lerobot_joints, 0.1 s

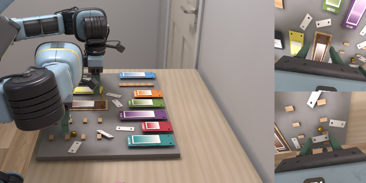R joints 141 36 -97 128 -77 84 -91, 382 -121 863, -1 -1 -100, 2 -100 1, 55. L joints 126 25 -79 105 94 -100 78, 477 69 888, 1 -1 -100, -5 -100 1, 65. Torso joints 287. Base. Camera 473 -1041 1410, 12 89 -44, 99 -12 3
{"right_j1.pos": 140.7, "right_j2.pos": 36.4, "right_j3.pos": -97.2, "right_j4.pos": 128.3, "right_j5.pos": -77.5, "right_j6.pos": 84.3, "right_j7.pos": -90.9, "right_grip.pos": 50, "left_j1.pos": 125.8, "left_j2.pos": 24.8, "left_j3.pos": -78.7, "left_j4.pos": 105.0, "left_j5.pos": 93.7, "left_j6.pos": -100.4, "left_j7.pos": 77.9, "left_grip.pos": 59, "t1.pos": 287.0, "forward.pos": 0.0, "left.pos": 0.0, "turn_left.pos": 0.0}

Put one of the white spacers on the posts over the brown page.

{"right_j1.pos": 140.9, "right_j2.pos": 28.1, "right_j3.pos": -96.2, "right_j4.pos": 118.8, "right_j5.pos": -76.1, "right_j6.pos": 85.2, "right_j7.pos": -91.1, "right_grip.pos": 41, "left_j1.pos": 131.1, "left_j2.pos": 28.1, "left_j3.pos": -80.8, "left_j4.pos": 100.3, "left_j5.pos": 97.7, "left_j6.pos": -100.3, "left_j7.pos": 70.7, "left_grip.pos": 59, "t1.pos": 287.6, "forward.pos": 0.0, "left.pos": 0.1, "turn_left.pos": 0.0}
